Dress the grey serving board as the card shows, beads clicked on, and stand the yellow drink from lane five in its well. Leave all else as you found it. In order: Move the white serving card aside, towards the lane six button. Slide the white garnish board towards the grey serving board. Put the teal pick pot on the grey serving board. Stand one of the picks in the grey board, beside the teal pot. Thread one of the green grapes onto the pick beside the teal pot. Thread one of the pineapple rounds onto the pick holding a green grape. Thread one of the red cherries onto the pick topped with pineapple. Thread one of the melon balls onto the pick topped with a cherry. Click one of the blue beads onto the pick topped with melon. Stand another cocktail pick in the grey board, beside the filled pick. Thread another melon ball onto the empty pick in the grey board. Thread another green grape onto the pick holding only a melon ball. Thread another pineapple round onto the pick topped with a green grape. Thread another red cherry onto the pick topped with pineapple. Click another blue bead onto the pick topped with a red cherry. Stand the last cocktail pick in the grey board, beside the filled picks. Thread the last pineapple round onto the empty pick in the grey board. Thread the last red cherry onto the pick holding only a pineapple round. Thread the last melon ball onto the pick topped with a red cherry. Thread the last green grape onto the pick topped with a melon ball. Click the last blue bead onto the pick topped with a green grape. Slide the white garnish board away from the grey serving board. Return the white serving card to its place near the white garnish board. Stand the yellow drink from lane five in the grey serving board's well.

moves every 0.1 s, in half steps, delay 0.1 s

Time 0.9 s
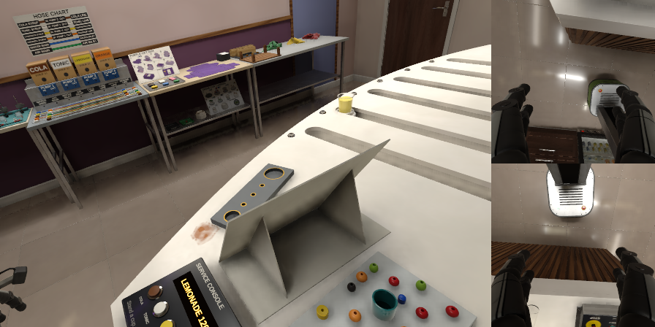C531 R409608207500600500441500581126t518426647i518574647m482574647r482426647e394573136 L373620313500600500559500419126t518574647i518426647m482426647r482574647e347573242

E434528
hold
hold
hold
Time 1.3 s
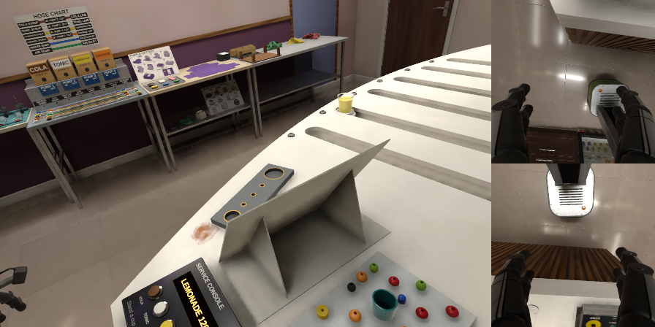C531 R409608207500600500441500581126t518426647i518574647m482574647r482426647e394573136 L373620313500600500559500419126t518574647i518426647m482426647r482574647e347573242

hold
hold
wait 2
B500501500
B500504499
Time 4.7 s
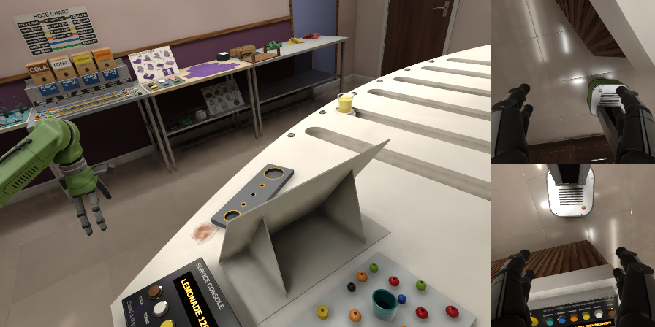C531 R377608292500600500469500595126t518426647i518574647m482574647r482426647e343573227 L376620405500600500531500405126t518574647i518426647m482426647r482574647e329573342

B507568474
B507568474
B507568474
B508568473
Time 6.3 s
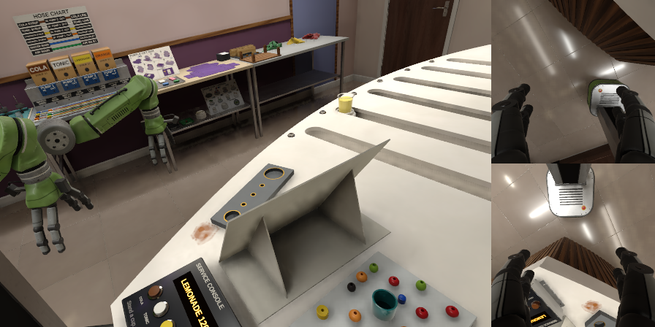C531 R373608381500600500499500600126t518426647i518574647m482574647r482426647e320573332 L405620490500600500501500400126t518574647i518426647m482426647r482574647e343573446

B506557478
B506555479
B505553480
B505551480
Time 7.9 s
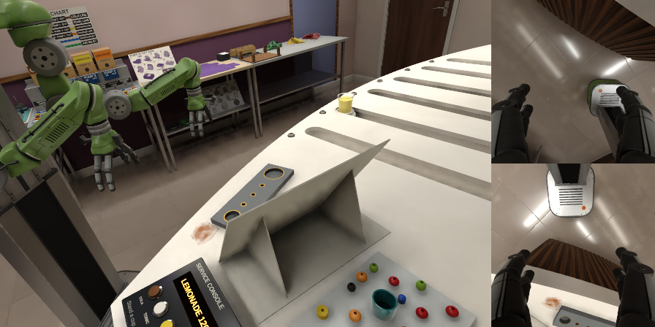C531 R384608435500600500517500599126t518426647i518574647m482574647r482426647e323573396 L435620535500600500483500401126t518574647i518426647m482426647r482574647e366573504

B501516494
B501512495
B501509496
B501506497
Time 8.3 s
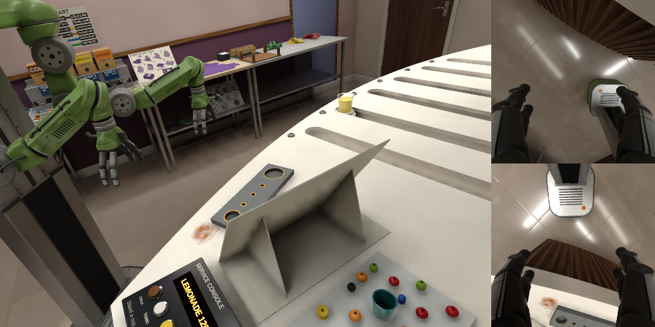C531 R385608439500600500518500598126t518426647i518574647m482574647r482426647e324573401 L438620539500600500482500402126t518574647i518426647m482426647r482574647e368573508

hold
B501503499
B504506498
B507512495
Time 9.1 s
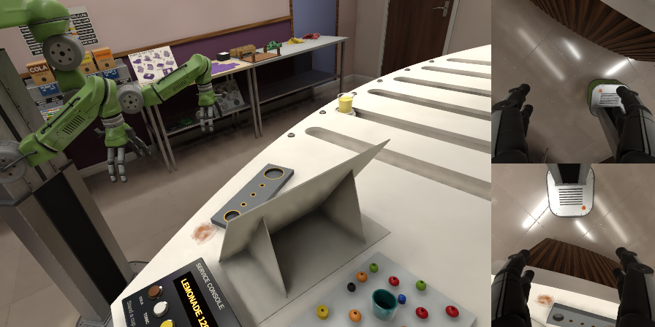C531 R391607444500600500521500598126t518426647i518574647m482574647r482426647e328573408 L447619542500600500479500402126t518574647i518426647m482426647r482574647e376573514

B526539483
B529543481
B532548479
B534551477
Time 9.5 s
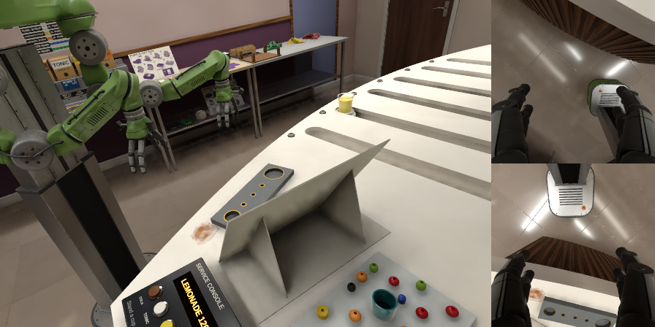C531 R405607454500600500526500597126t518426647i518574647m482574647r482426647e340573420 L466620549500600500474500403126t518574647i518426647m482426647r482574647e392573524

B536554475
B539557474
B541560473
B541562473
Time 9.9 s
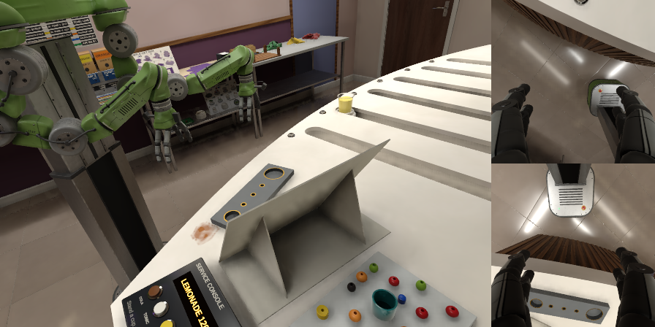C531 R428607468500600500534500594126t518426647i518574647m482574647r482426647e361573441 L496620558500600500466500406126t518574647i518426647m482426647r482574647e423573539

B542563472
B543564471
B544564471
B543564472
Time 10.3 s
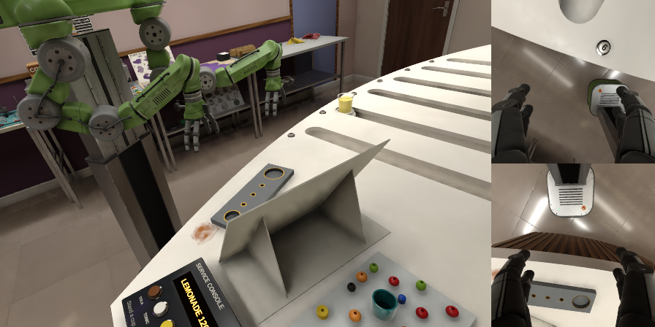C531 R451608480500600500541500591126t518426647i518574647m482574647r482426647e383573459 L527620564500600500458500409126t518574647i518426647m482426647r482574647e452573552

B543562472
B542561472
B540559473
B538557475
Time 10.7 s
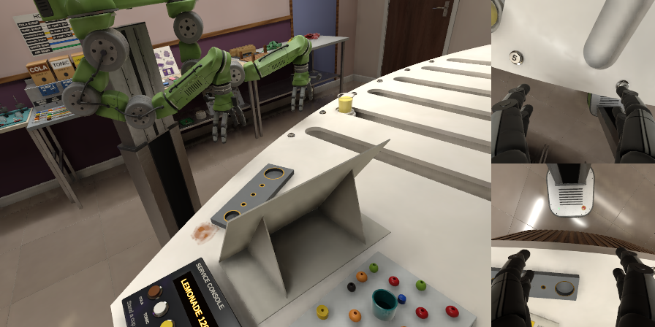C531 R476608490500600500549500587126t518426647i518574647m482574647r482426647e405573474 L557620568500600500451500413126t518574647i518426647m482426647r482574647e482573561

B536555476
B534551477
B531547479
B529543481
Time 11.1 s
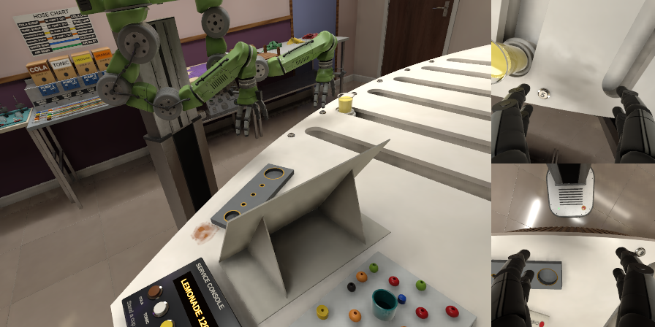C531 R496608497500600500554500584126t518426647i518574647m482574647r482426647e425573485 L583620569500600500446500416126t518574647i518426647m482426647r482574647e507573568

B526539483
B523534485
B518528487
B515523490
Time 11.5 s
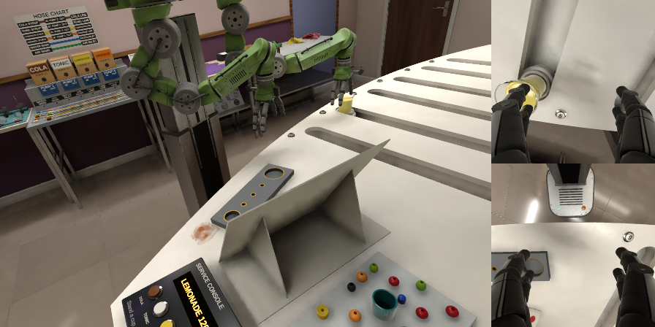C531 R511608500500600500558500581126t518426647i518574647m482574647r482426647e438573492 L600620569500600500442500419126t518574647i518426647m482426647r482574647e524573571

B511517492
B508512495
hold
hold
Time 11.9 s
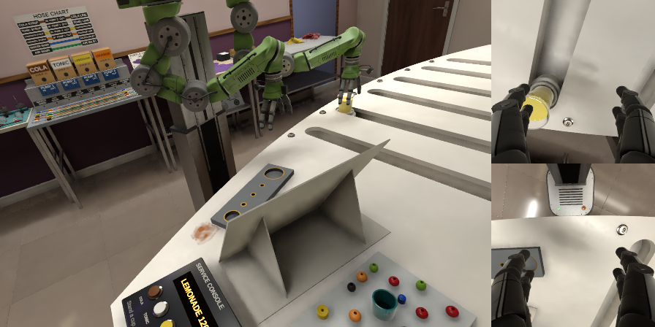C531 R516608502500600500559500581126t518426647i518574647m482574647r482426647e443573495 L607620569500600500441500420126t518574647i518426647m482426647r482574647e530573572

hold
hold
hold
hold
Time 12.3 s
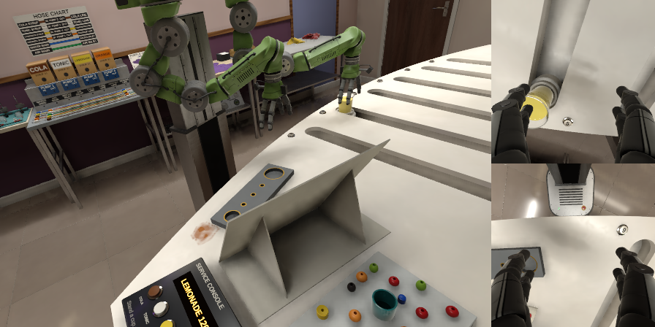C531 R515607501500600500559500581126t518426647i518574647m482574647r482426647e444573495 L606620568500600500441500420126t518574647i518426647m482426647r482574647e531573572

R500488482497496497500t500501500i500499500m500499500r500501500 L500496500
R500476457493490493500t500507500i500494500m500494500r500506500 L497490500500502500500
R500460433488484489500t500512500i500488500m500488500r500512500 L496484499500504500500
R499450416484480485500t500511500i500489500m500489500r500511500 L493480499500504500500
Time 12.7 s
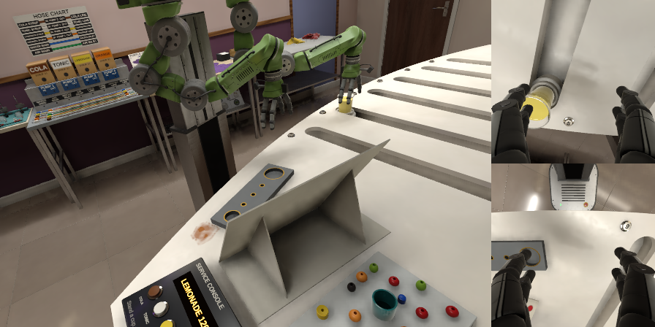C531 R516604496503600497555501583123t518431647i518570647m482570647r482430647e443571494 L606619569500600500440500420126t518574647i518426647m482426647r482574647e531572572

R500446406482478484500t500509499i500489499m500489499r500510499 L496476499500506500500
R503444404481476483500t500506500i500489500m500489500r500511500 L496478499500506500500
R504444402481476483500t500505500i500489500m500489500r500511500e505506494 L497476500500506500500
R504444399481476483500t500505500i500488500m500488500r500512500 L497474500500506500500
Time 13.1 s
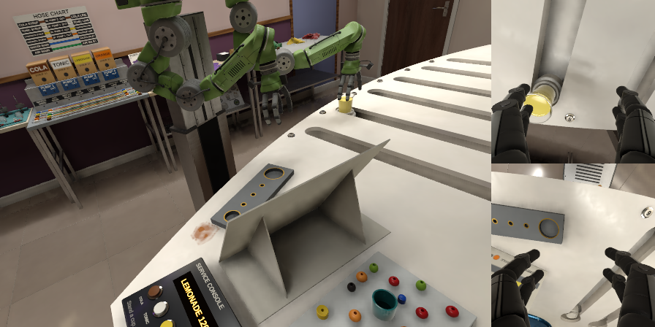C531 R517592474518597486540506592095t518443647i518553647m482553647r482446647e441571493 L606614568500600500436500423126t518574647i518426647m482426647r482574647e531570572

R503444401482476484500t500507500i500489500m500489500r500511500 L497470500500506500500
R503442401479476484500t500508500i500489500m500489500r500511500 L496468499500508500500
R503444401479476484500t500508500i500488500m500488500r500512500 L494468500500508500500
R504446399481476483500t500509500i500490500m500490500r500511500 L494464500500508500500
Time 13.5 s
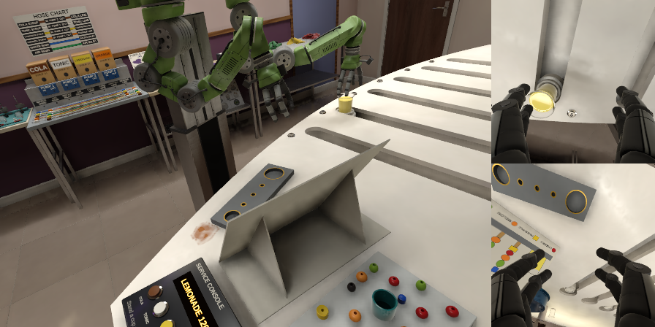C531 R519580453532592478524515596072t518452647i518540647m482540647r482460647e444572490 L605608568500600500432500426126t518574647i518426647m482426647r482574647e531566572

R504456399485476487500t500509500i500495500m500495500r500505500 L494464500500508500500
R504466402490478494500t500509500i500496500m500496500r500504500 L496466499500510500500
R504478402495478503500t500502500i500498500m500498500e548486441 L496466499500510500500
R506488403501478511500t500503500i500491499m500491499r500509499e557482427 L496464499500508500500
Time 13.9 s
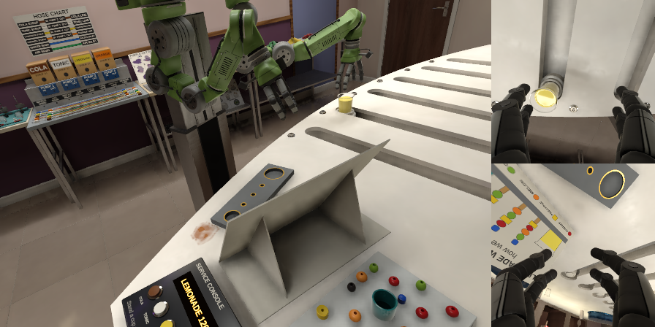C531 R520573435540589477511520597057t518461647i518534647m482534647r482466647e449570485 L605602568500600500428500430126t518574647i518426647m482426647r482574647e531563572

R506494403504478514500t500502500i500499500m500499500r500501500 L496464499500508500500
R507498405504478514500t500505500 L496466499500508500500
R505500408504478514500t500505500 L494468500500508500500
R505498408504478514500t500503500 L495466503500508500500
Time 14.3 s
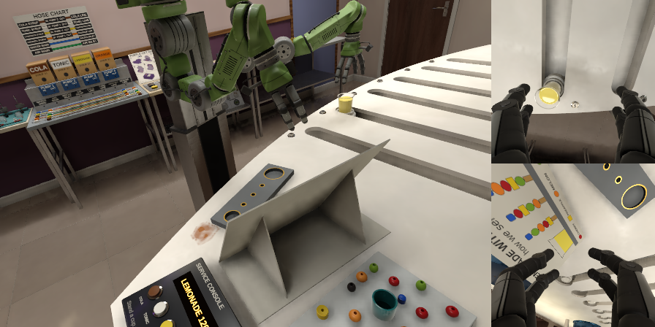C531 R522573413532594487490517598051t518465647i518532647m482532647r482468647e461561466 L604594568500600500424500435126t518574647i518426647m482426647r482574647e531557572

R505498408504478514500 L496468502500508500500
R506498406504478514500 L496474502500506500500e508488500
R509498406504478514500 L497482500500504500500
R508498413502480513500
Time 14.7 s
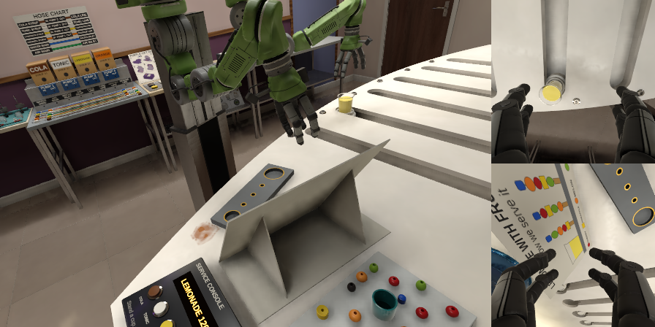C531 R524573394523597496473510596050t518467647i518533647m482533647r482467647e468548451 L604589568501600500421500439126t518574647i518426647m482426647r482574647e532554572

R503500446499488507500
R498498482499496501500 L499498501
R497498503
hold
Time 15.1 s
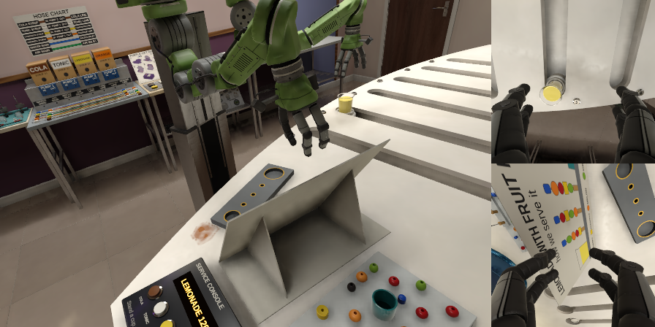C531 R524573386520598498467509594050t518467647i518533647m482533647r482467647e470544445 L604589568500600500421500439126t518574647i518426647m482426647r482574647e532554572

hold
hold
R500502482500496503500
R502502462500490506500
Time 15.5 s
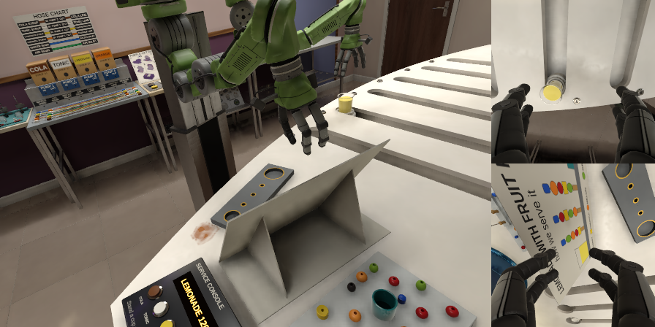C531 R524573386520598498466509594050t518467647i518533647m482533647r482467647e471543444 L604589568500600500421500439126t518574647i518426647m482426647r482574647e532554572

R504500442503486508500
R505500432505484510500
R503498428502484510500
R503498433502484510500
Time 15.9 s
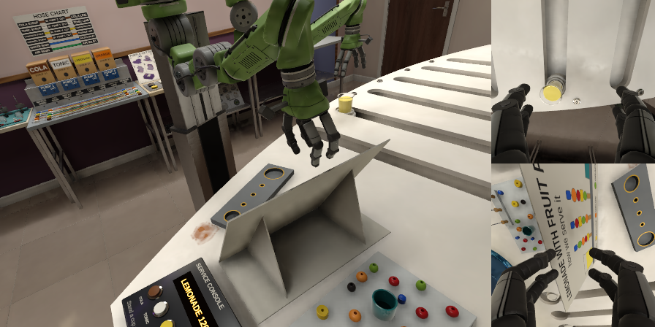C531 R525573372512599503456503590050t518467647i518533647m482533647r482467647e476532432 L604589568500600500421500439126t518574647i518426647m482426647r482574647e532554572

R501498448500486508500e525454450
R501496463499490504500e518468465
R498498482e509484484
hold
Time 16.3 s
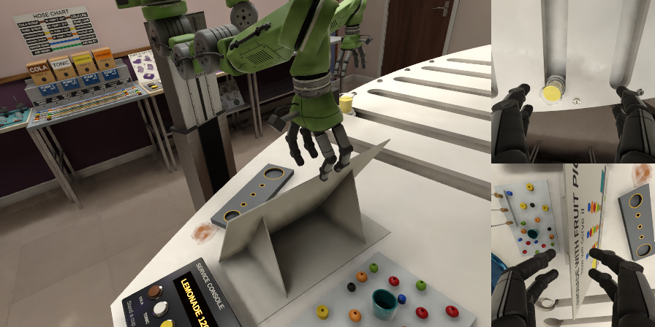C531 R526573363508600505449500586050t518467647i518533647m482533647r482467647e480523425 L604589568500600500421500439126t518574647i518426647m482426647r482574647e532554572

hold
hold
hold
hold
R496498504
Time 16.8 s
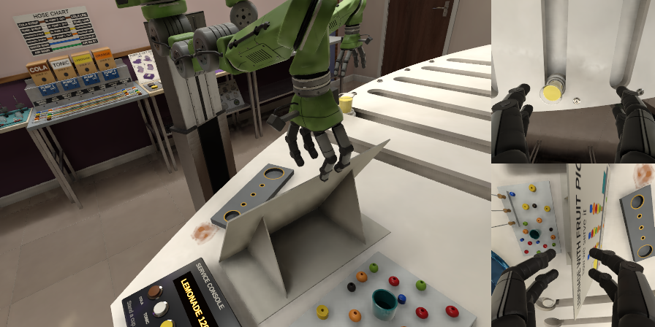C531 R526573363508600504449500586050t518467647i518533647m482533647r482467647e480524425 L604589568500600500421500439126t518574647i518426647m482426647r482574647e532554572

hold
R495496506
hold
hold
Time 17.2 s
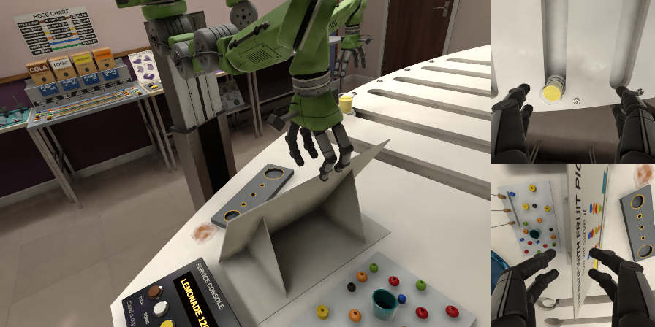C531 R526573364508600504449500586050t518467647i518533647m482533647r482467647e479524425 L604589568500600500421500439126t518574647i518426647m482426647r482574647e532554572

hold
R496514504t500505500i500495500m500495500r500505500
R493530507
R494542510t500505500i500495500m500495500r500505500
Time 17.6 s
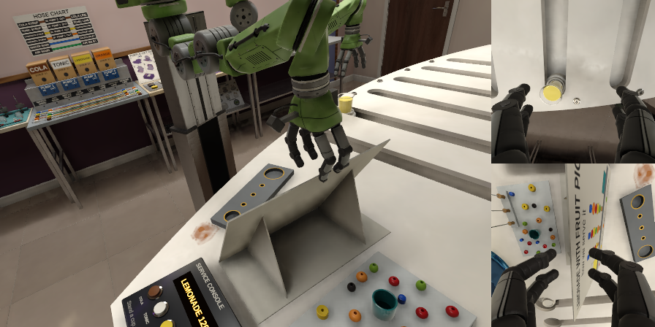C531 R525576364508600504449500586044t518470647i518530647m482530647r482470647e479527426 L604589568500600500421500439126t518574647i518426647m482426647r482574647e532554572

R495542509t500506500i500495500m500495500r500505500
R495540509t500506500i500494500m500494500r500506500
R493528507500502500500t500506500
R495516506t500506500i500495500m500495500r500506500
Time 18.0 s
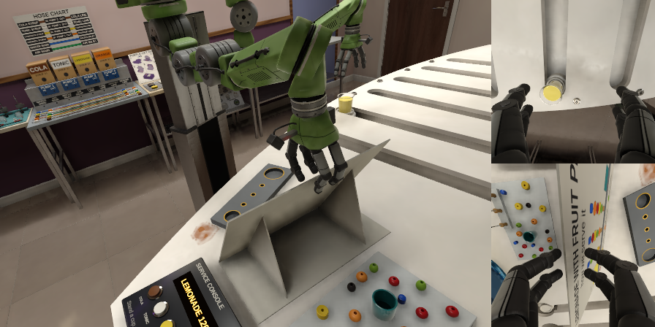C531 R525584365508600504450500586031t518477647i518524647m482524647r482476647e478534427 L604589568500600500421500439126t518574647i518426647m482426647r482574647e532554572

Rt500506500i500494500m500494500r500506500
Rt500506500r500506500
Rt500506500i500494500m500494500r500506500
Rt500506500i500494500m500494500r500506500
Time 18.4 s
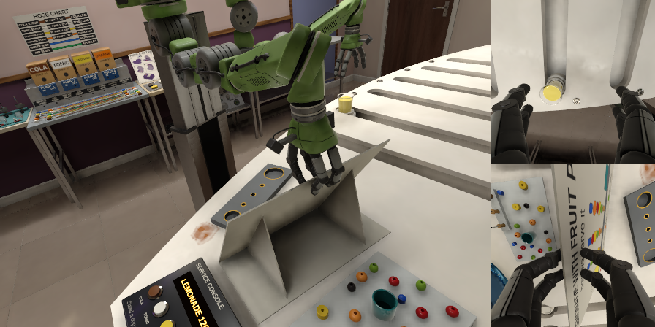C531 R525585365508600504450500587018t518484647i518518647m482518647r482483647e478535427 L604589568500600500421500439126t518574647i518426647m482426647r482574647e532554572

Rt500506500i500494500m500494500r500506500
Rt500506500i500494500m500494500r500506500
Rt500506500i500494500m500494500r500506500
Rt500506500i500499500m500494500r500506500
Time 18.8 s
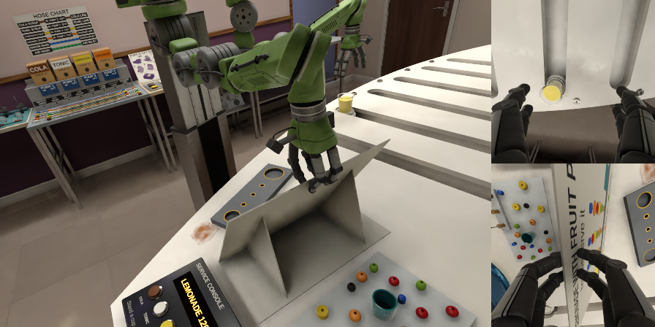C531 R525585365508600504450500587005t518491647i518512647m482511647r482490647e478535427 L604589568500600500421500439126t518574647i518426647m482426647r482574647e532554572

Rt500501499i500500499m500499499r500506499
Rt500505498i500492497m500493497r500506498
Rt500510495i500483493m500485493r500512494
Rt500515493i500476489m500478489r500519489
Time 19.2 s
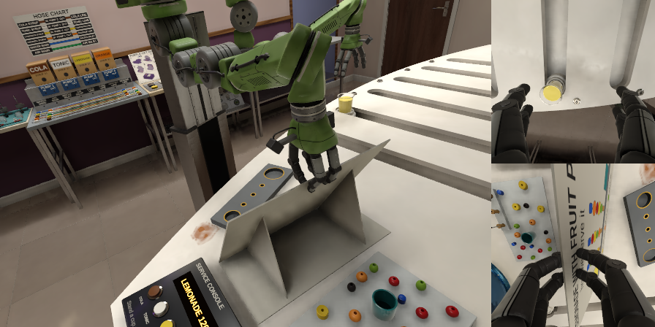C531 R525585365508600505450500587003t518493647i518512647m482511647r482493647e478535427 L604589568500600500421500439126t518574647i518426647m482426647r482574647e532554572

R496496504t500514492i500477488m500478488r500520488
R490490518i500477489m500479489r500520489
R481482531t500514493
R470474548i500478489
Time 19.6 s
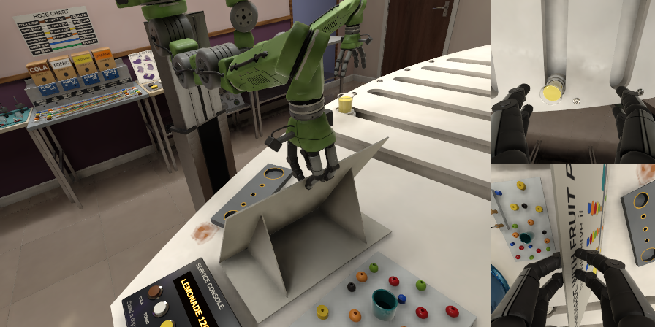C531 R523583368508600505450500587000t518494646i518510646m482509646r482493646e477537429 L604589568500600500421500439126t518574647i518426647m482426647r482574647e532554572

R465468560
R463468566
R460470566
R461472565 L497498503500502500500
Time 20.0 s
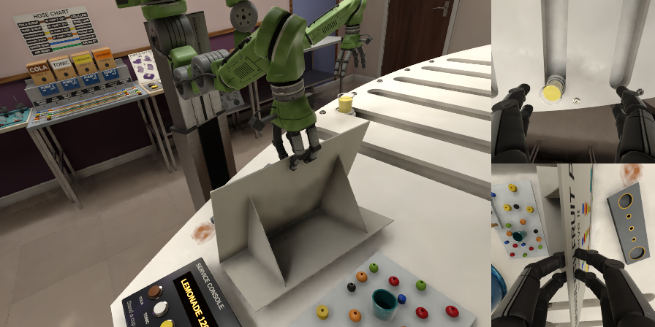C531 R517578379508600504450501587000t518495646i518509646m482508646r482494646e472540437 L604589568500600500421500439126t518574647i518426647m482426647r482574647e532554572

R465470557
R477464538 L499500501500500500500
R490460518t500511494m500479489r500517491
R496470504
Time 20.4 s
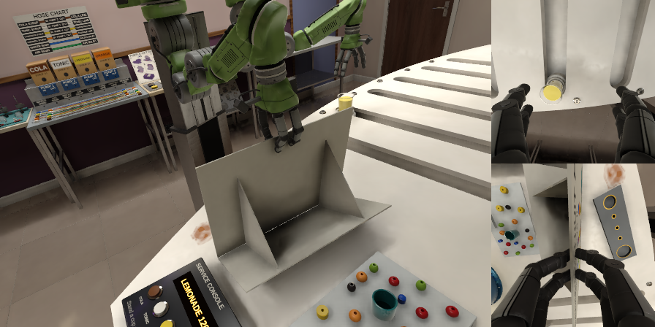C531 R511571388508600504450501587000t518496645i518509646m482508646r482495645e466537446 L604589568500600500421500439126t518574647i518426647m482426647r482574647e532553572

R499486501
L497498500
hold
R499496507
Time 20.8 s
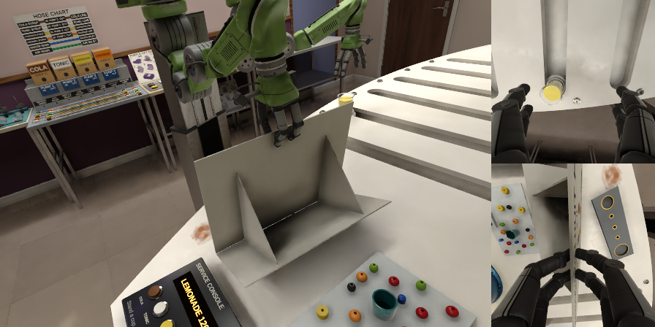C531 R511570388508600504450500587000t518496645i518509646m482508646r482495645e466535446 L604589568500600500421500439126t518574647i518426647m482426647r482574647e532553572

R510496522500496500500
R525494544500494500500
R544494568500492500500
R556494587500490500500
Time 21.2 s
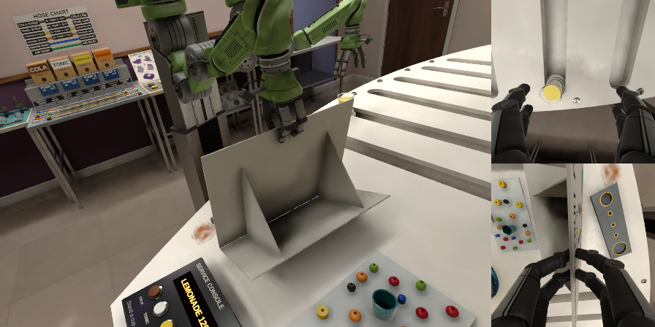C531 R515570394508600504448500585000t518496645i518509646m482508646r482495645e467535449 L604589568500600500421500439126t518574647i518426647m482426647r482574647e532553572

R561492597500488500500
R564492600500486500500
R563494601500486500500
R561494600500486500500
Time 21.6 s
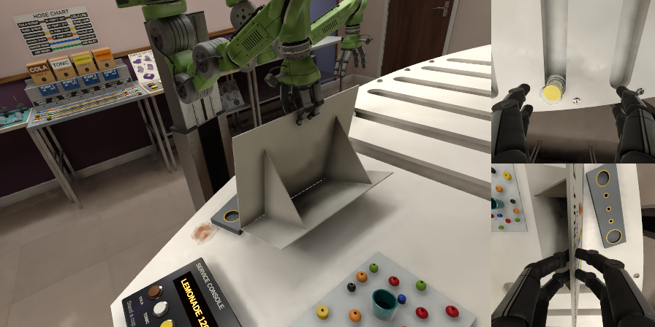C531 R530569416507600504439500579000t518496645i518509646m482508646r482495645e472536461 L604589568500600500421500439126t518574647i518426647m482426647r482574647e532553572

R558494597501486499500
R558496597503486500500
R554498593503488500500
R549496586501490499500
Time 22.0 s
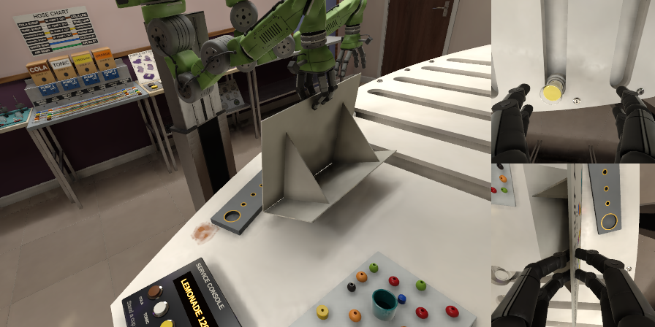C531 R542569436506600506432500573000t518496645i518509646m482508646r482495645e477536469 L604589568500600500421500439126t518574647i518426647m482426647r482574647e532553572

R546498584501490499500
R544498582501490499500
R543498584500490500500
R543498584500490500500
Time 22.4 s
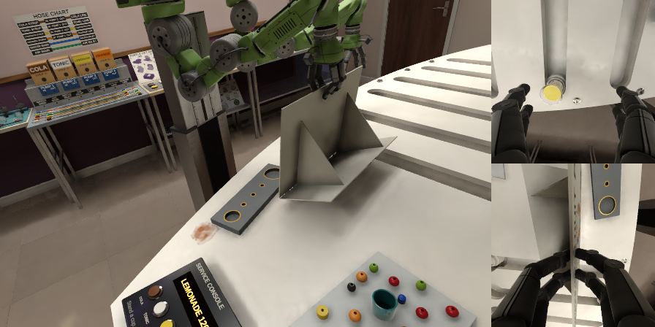C531 R551569451505600506428500569000t518496645i518509646m482508646r482495645e481536474 L604589568500600500421500439126t518574647i518426647m482426647r482574647e532553572

R542500585501490499500
R540500584500490497500
R540500584500490497500
R540500581501490499500
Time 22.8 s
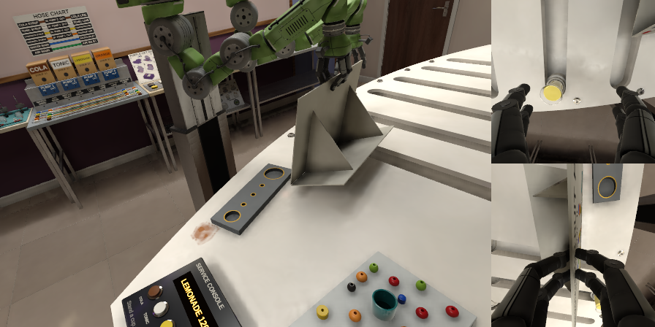C531 R562570471505600506422500563000t518496645i518509646m482508646r482495645e489537482 L604589568500600500421500439126t518574647i518426647m482426647r482574647e532553572

R537500579501490499500i500478489r500516492
R532504569501492499500e531504528
R521514548500494497500e520510520
R511526523e510516509
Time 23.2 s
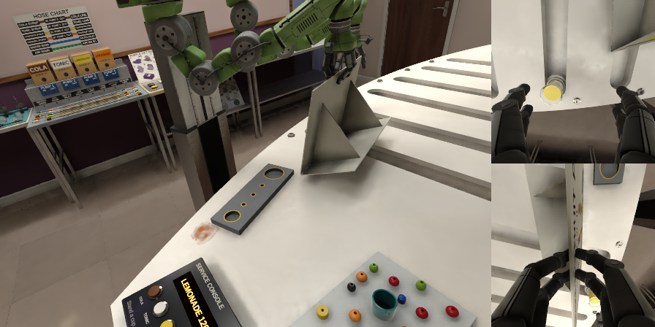C531 R570571485504600507419500558000t518495645i518509646m482508646r482495645e495538488 L605589568500600500421500439126t518574647i518426647m482426647r482574647e532553572

R513530498e513516498
R523524480501500499500
R536518468
R546514463
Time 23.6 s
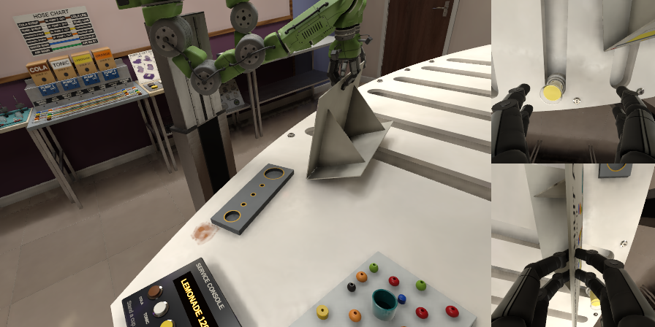C531 R574577484504600507418499558000t518495645i518509646m482508646r482495645e497540488 L604589568500600500421500439126t518574647i518426647m482426647r482574647e532554572

R548514465
R545518465
R541520466
R536522468
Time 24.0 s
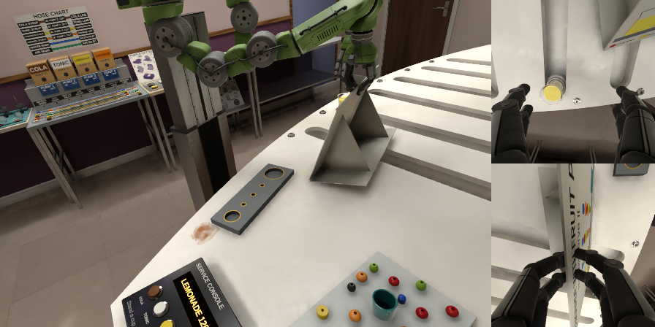C531 R585581476504600508418499558000t518494646i518508646m482507646r482493646e509538483 L605589568500600500421500439126t518574647i518426647m482426647r482574647e532554572

R532522470
R528520474
R515514484i500480489m500481490r500520490
hold
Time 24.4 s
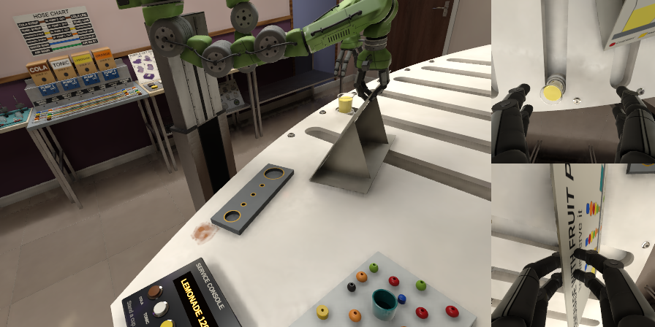C531 R592584471504600508418498558000t518493646i518508646m482507646r482492647e514535480 L604589568500600500421500439126t518574647i518426647m482426647r482574647e532554572

hold
hold
Rt500507497i500490496m500490496r500511496
Rt500499500i500499500m500499500r500501500
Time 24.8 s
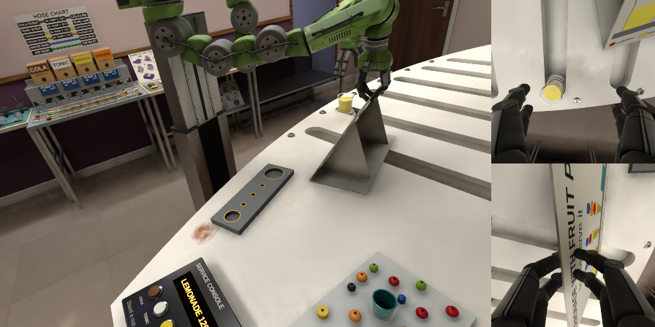C531 R592584471504600508418499558000t518493646i518509646m482507646r482492647e514535480 L604589568500600500421500439126t518574647i518426647m482426647r482574647e532553572

R497502497i500501500m500501500r500499500
R496500499t500499500i500502500m500502500r500499500
Rt500499499i500503500m500503500r500499499
Rt500498499i500503500m500503500r500498499
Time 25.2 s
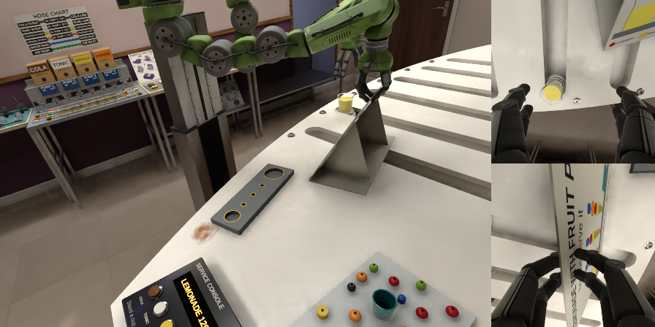C531 R592585471505600507418499558005t518490647i518511646m482509646r482489647e513536480 L605589568500600500421500439126t518574647i518426647m482426647r482574647e532553572

Rt500491499i500510500m500509500r500491499
Rt500484500i500514501m500514501r500484499
Rt500477499i500518500m500519500r500478498
R496496499t500481500i500519501m500520501r500481500
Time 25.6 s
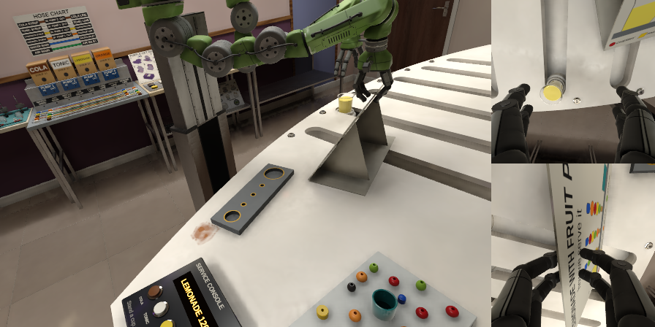C531 R592585471505600507418500558033t518474646i518523647m482522646r482475646e513536480 L604589568500600500421500439126t518574647i518426647m482426647r482574647e532553572

Rt500484500i500519500m500520500r500483500
Rt500486501i500519500m500520500r500484501
Rt500485501i500519500m500519500r500483501
R494496500t500483500i500519500m500519500r500482500
